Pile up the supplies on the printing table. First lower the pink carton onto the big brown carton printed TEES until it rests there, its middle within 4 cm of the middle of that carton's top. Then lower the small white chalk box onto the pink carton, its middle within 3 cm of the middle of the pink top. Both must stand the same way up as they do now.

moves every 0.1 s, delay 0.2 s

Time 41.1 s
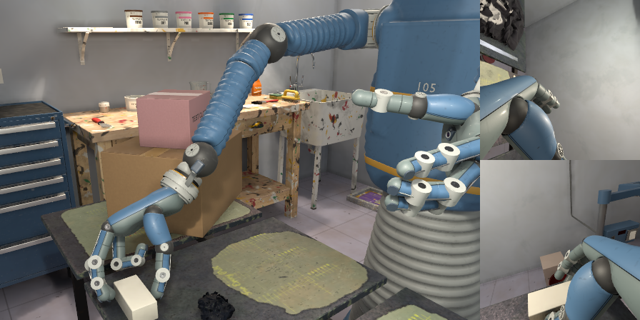C517 R440617419503582443400500494073t526522698i542623700m511620700r481564607e518499538 L549529387401492488492460591153t526517696i537333698m507332700r478331694e629422427

Rt500505500i500494500m500494500
Rt500500499i500494500m500499500
Ri500494500m500500499
Rt500499500i500494500
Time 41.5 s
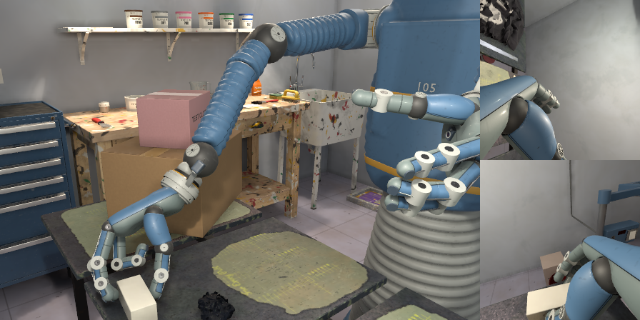C517 R440617419503582443400500494062t526527698i542616700m511614701r481564607e518499538 L549529387401492488492460591153t526517696i537333698m507332700r478331694e629422427

Ri500494499
Ri500494500
Ri500495500
Ri500496500
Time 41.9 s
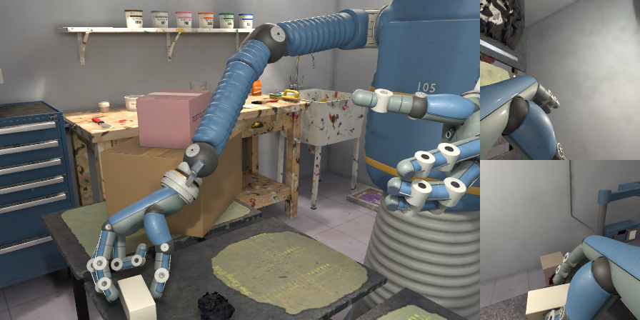C517 R440617419503582443400500494060t526525698i542608699m511614700r481564607e518499538 L549529387401492488492460591153t526517696i537333698m507332700r478331694e629422427

Ri500495500
Ri500495500
Ri500495500
Rt500505500i500499500m500499500
